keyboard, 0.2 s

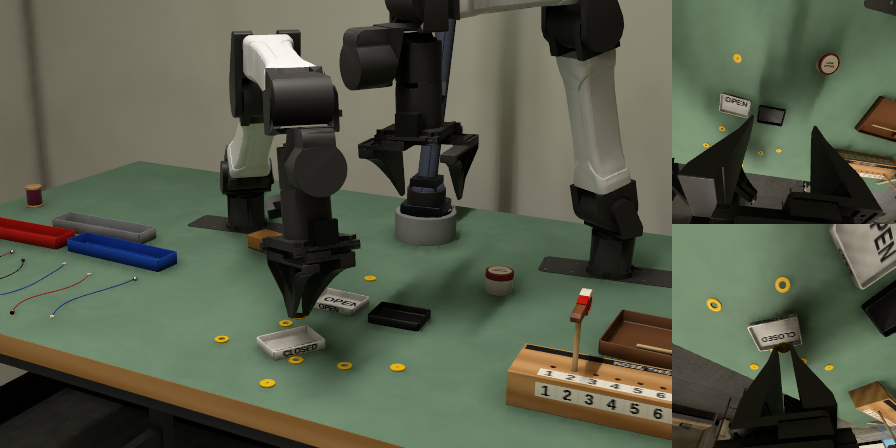R -47 418 994, 7 98 -18, 88 2 47, 16. L 122 309 1131, 3 100 -3, 92 -4 -40, 75. Camera 467, 0 30 95, 100 0 0

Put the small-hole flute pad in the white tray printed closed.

R> a2 f2 s8 q1 x1
